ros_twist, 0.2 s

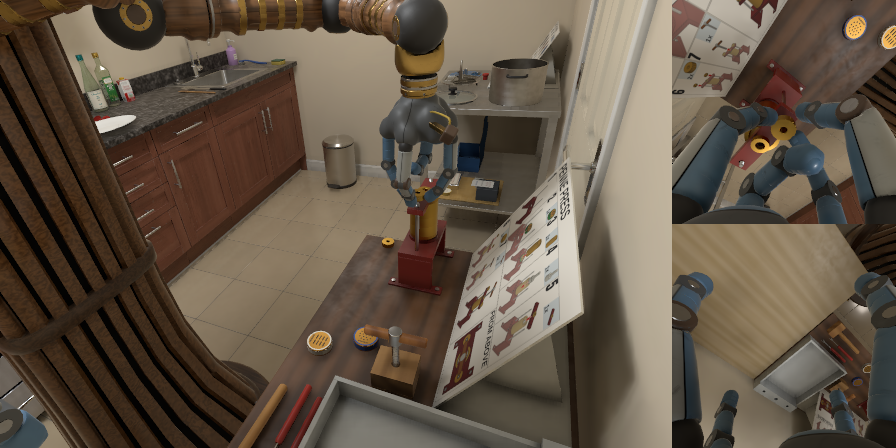R 550 -435 368, 0 0 -100, 0 100 0, 195, tips 0 -110 179, 109 0 179, 0 109 179, -109 0 179. L 635 296 234, 0 0 -100, -9 -100 0, 0, tips 0 32 179, 23 -1 181, 0 26 114, -22 1 180. Camera 809 -354 590, -41 74 -53, 90 43 -10

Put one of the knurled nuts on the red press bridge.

right_twist: {linear: {x: 0.000, y: -0.001, z: -0.001}, angular: {x: 0.00, y: 0.00, z: 0.00}}
right_gripper: {position: 0.195}
right_thumb: {thumb_x: 0.000, thumb_y: 0.000, thumb_z: 0.000}
right_index: {index_x: 0.000, index_y: 0.000, index_z: 0.000}
right_middle: {middle_x: 0.000, middle_y: 0.000, middle_z: 0.000}
right_ring: {ring_x: 0.000, ring_y: 0.000, ring_z: 0.000}
left_twist: {linear: {x: -0.002, y: 0.001, z: -0.007}, angular: {x: 0.00, y: 0.01, z: -0.01}}
left_gripper: {position: 0.000}
left_thumb: {thumb_x: 0.000, thumb_y: 0.000, thumb_z: 0.000}
left_index: {index_x: 0.000, index_y: 0.000, index_z: 0.000}
left_middle: {middle_x: 0.000, middle_y: 0.000, middle_z: 0.000}
left_ring: {ring_x: 0.000, ring_y: 0.000, ring_z: 0.000}
